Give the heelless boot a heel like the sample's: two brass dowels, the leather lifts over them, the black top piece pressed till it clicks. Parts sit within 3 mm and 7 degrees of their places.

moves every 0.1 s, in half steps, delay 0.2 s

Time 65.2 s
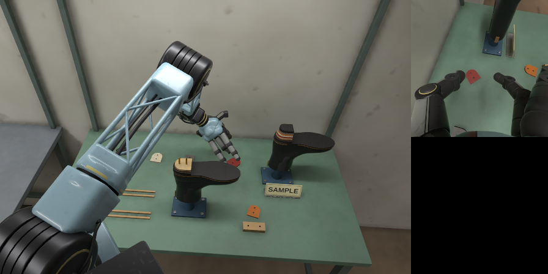C544 R537749499567574510515500401062t500456676i530625657m500542678r470625657e492609420

R520564508498460509500
R520564506498462509500
R518564506498462509500e539536481
R515560503497466507500
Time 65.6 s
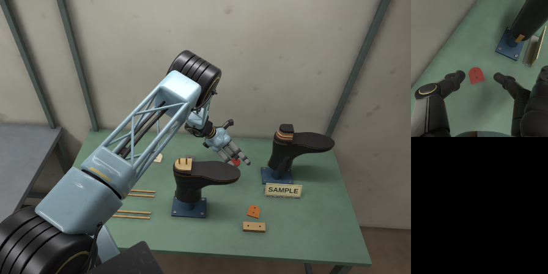C544 R541762502558578526542499409062t500456676i530625657m500542678r470625657e498615418

R513554501499470504500
R506544501499478504500
R504534499499486504500
R500520498
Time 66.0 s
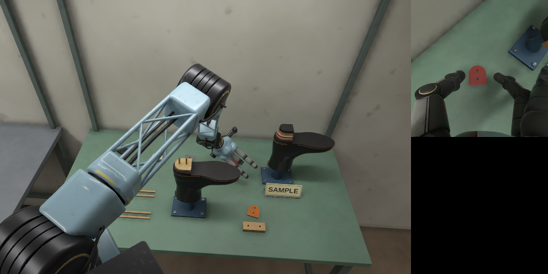C544 R544773503548580536560500420062t500456676i530625657m500542678r470625657e502621416

hold
R500498500
hold
hold
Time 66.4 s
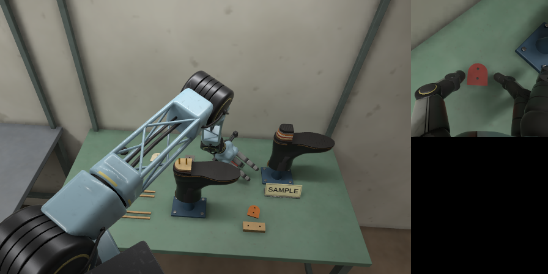C544 R544778503545581538565500424062t500456676i530625657m500542678r470625657e504625415

hold
R498508500t500503500m500497500
R500518502t500507500m500493500
R500522502t500510500m500490500
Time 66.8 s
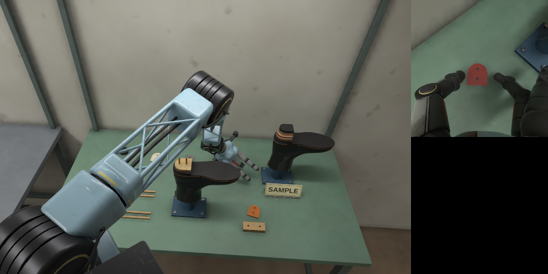C544 R544778503544581538565500424062t500456676i530625657m500542678r470625657e504625415

R500520500t500511500m500489500
R500514498t500512500m500489500
R500504500t500512500m500489500
Rt500505500m500497500
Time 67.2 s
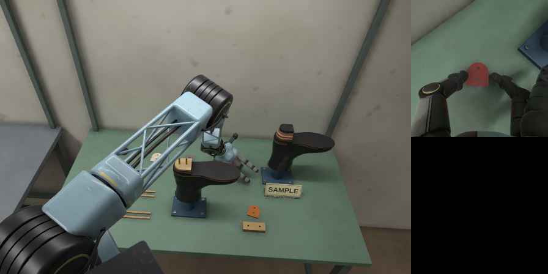C544 R544782503544581538565500424041t500467676i530625657m500531678r470625657e504629415

Rt500505499i500498501m500492498r500498502
Rt500511496i500495504m500481493r500493506
Rt500518493i500493506m500471488r500493506
Rt500519492i500492506m500470487r500492506
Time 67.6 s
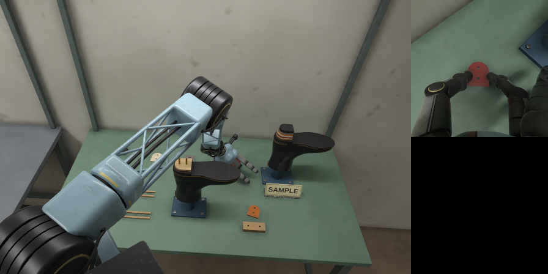C544 R544782503544581538565500424029t500473676i530624658m500526678r470624657e504629415

Ri500492506r500492506
Rt500519493i500492506r500492506
Ri500492505r500492505
Ri500492505r500492505
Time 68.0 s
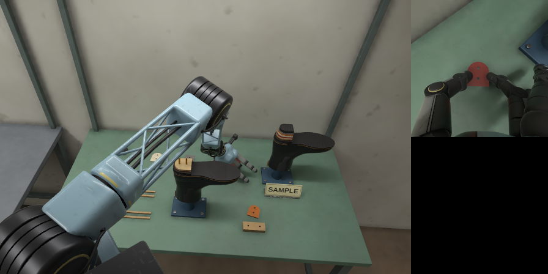C544 R545782503544581538565500424029t500473676i530615665m500526678r470615665e504629415

Ri500492505r500492505
Ri500492505r500492505
R500490502502500500500i500492504r500492505
R498476502502498500500
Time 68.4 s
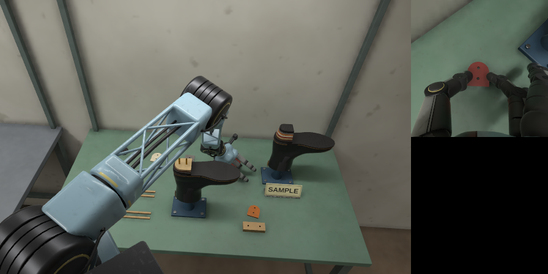C544 R545782503545581538565500424029t500473676i530605671m500526678r470610669e503629415

R496452509501494496500r500493504
R487434515502488491500i500497501
R467420528500478484500
R450416534499470478500r500497501
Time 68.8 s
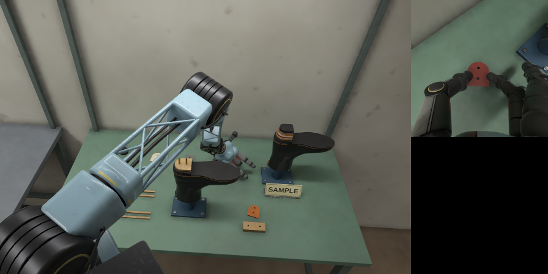C544 R544777504545580539566499425029t500473676i530597675m500526678r470602673e503624415

R438418543500464473500e471444509
R432424546502462471500e469454509
R433428550503460469500r500497501e471462509
R434428552507456468500e479468505
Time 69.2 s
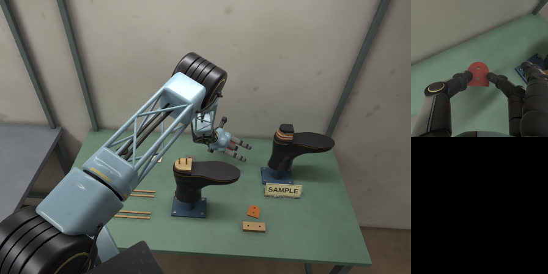C544 R535760511548573549579488440029t500473676i530595676m500526678r470598675e498611416

R438426551512454471500e495470495
R447422547514452472500e511472485
R462420541517452474500
R475420534519450477500
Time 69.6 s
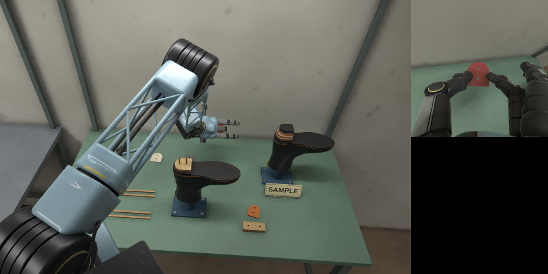C544 R519741524544558569590469469029t500473676i530595676m500526678r470595676e494601417

R486426522516452482500
R499436506514456489500
R503444495512458491500
R506446492513460493500
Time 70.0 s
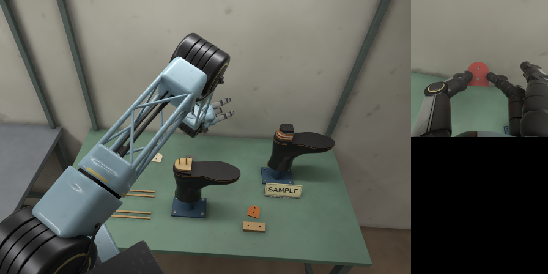C544 R514727530528545585590457493029t500473676i530595676m500526678r470595676e500597411

R505456485509462496500
R505468474502466498500
R505476466500468498500
R504478464498470500500
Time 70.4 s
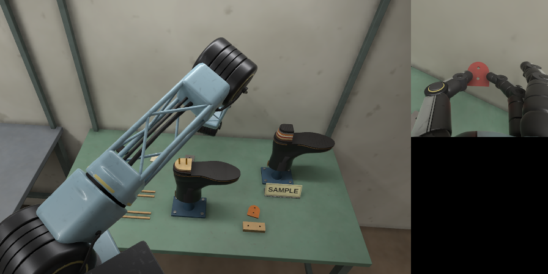C544 R513715529505537593586451515029t500473676i530595676m500526678r470595676e514595399

R506480464498470500500
R506478464498470498500e538494450
R502484454494470499500e512476471
R496488448490470500500e489458488
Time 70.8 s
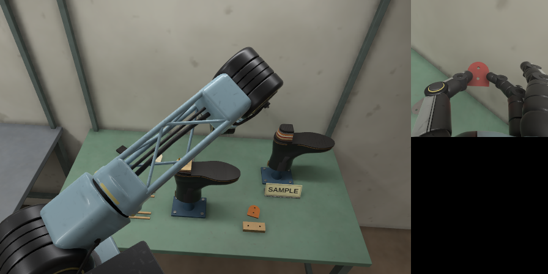C544 R513710522485538591580450534029t500473676i530595676m500526678r470595676e526594387

R494490444487470499500e474452504
R493490440485468499500e455444518
R487490425479464499500e444438523
R480488410472460496500
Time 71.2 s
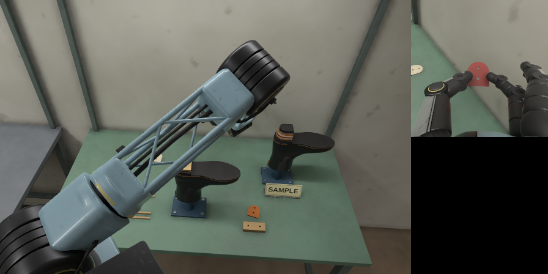C544 R511707512467544584569451553029t500473676i530595676m500526678r470595676e525586383

R480486400468458495500
R481486396466458493500
R482486393463458492500e442450517
R482484393463462490500e444454515
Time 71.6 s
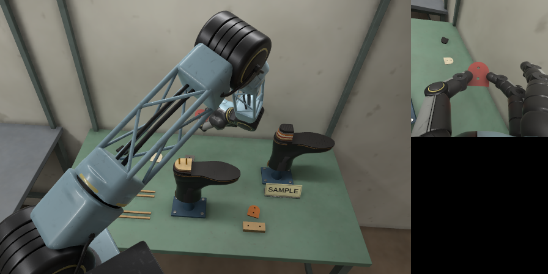C544 R507704494448557563550461577029t500473676i530595676m500525678r470595676e513573387

R486484392463464490500e442458515
R487486396465466489500e442464515
R488492408467472491500e452472513
R488496421474480492500e461478511
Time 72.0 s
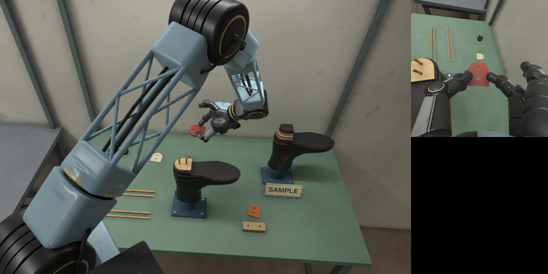C544 R503702470439573531525480595029t500473676i530595676m500525678r470595676e501563389

R491498443480486494500e473486508
R493502461487490497500
R496502482
hold
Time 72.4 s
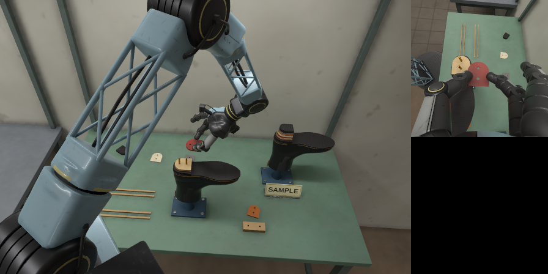C544 R500700453440580508509496600029t500473676i530595676m500526678r470595676e493557390

R502500500
R502500500498500500500
R500500500
hold
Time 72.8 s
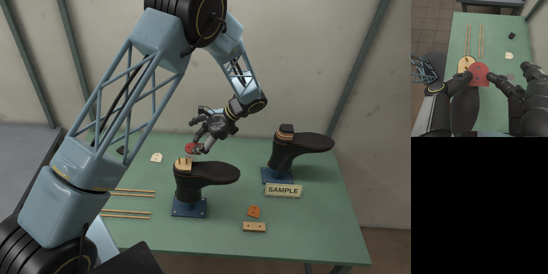C544 R499701450441580505506499600029t500473676i530595676m500526678r470595676e492557391

R497500497
R482502482500498500500
R463504465
R458506460500498500500
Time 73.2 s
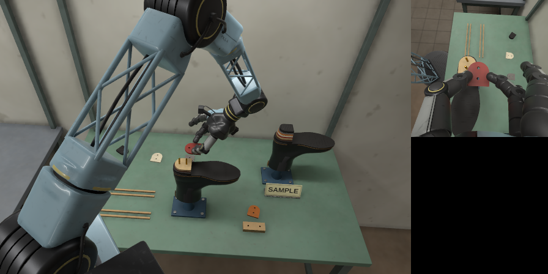C544 R499701450440580504506500600029t500473676i530595676m500526678r470595676e492557391

R464508467500496500500e493484489
R477510481
R490510490
R497512495500500500500
